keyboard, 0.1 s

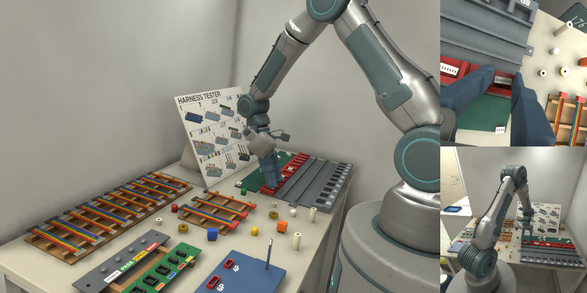R 196 428 975, 31 90 -29, -48 -11 -87, 36. Base. Camera 466, 3 31 95, 100 -8 0

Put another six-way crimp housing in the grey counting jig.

> d1 r4 w10
